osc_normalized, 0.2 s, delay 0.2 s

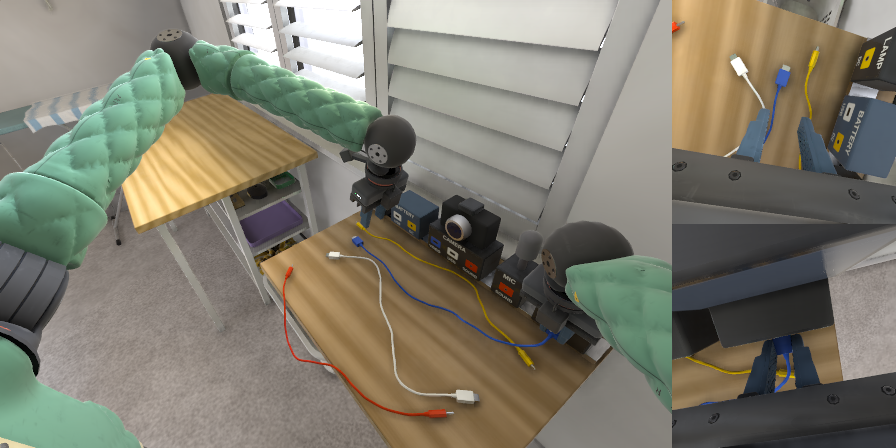R 840 52 52, 21 6 -98, 29 -96 0, 18. L 655 386 111, -9 26 -96, 94 34 0, 33. Camera 458 -151 575, 16 76 -64, 95 -30 -12

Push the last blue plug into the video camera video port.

[0.001, 0.002, 0.000, 0.000, 0.000, 0.000, 0.43, 0.000, 0.001, 0.000, 0.000, 0.000, 0.000, 0.40]
